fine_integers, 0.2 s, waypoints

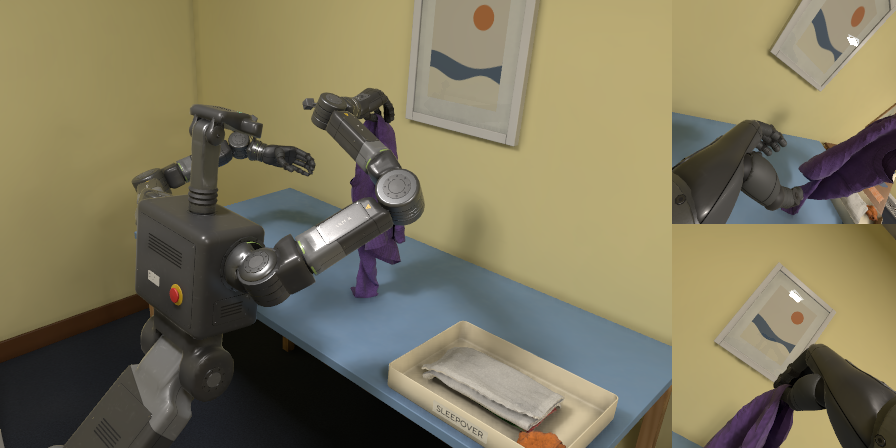R 558 -55 1312, 74 4 -67, 67 4 74, 0, tips 12 43 124, 21 51 126, 1 51 126, -12 47 122, -28 49 109. L 549 248 1100, -10 -96 -26, -99 11 0, 63, tips 15 -8 124, 21 -86 125, 4 -86 126, -13 -86 122, -27 -85 110. Base. Camera -680 -1166 1721, 64 66 -40, 72 -69 3
55847,-5506,131222,16765,17846,7953,0,1244,4268,12441,2139,5066,12577,130,5050,12608,-1241,4715,12188,-2759,4890,10938,54920,24807,110029,13078,-14601,10054,6330,1532,-764,12420,2061,-8600,12499,392,-8589,12555,-1282,-8610,12185,-2702,-8496,11037,0,0,0

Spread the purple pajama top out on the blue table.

55908,-5586,131127,16764,17849,7951,0,1933,7371,10881,1867,3188,11715,452,3923,12009,-1238,4765,12185,-2794,4840,10933,54929,24773,110037,13078,-14604,10053,6324,1495,-741,12402,2117,-8601,12510,452,-8594,12515,-1251,-8586,12199,-2795,-8852,10893,-17,-25,-1
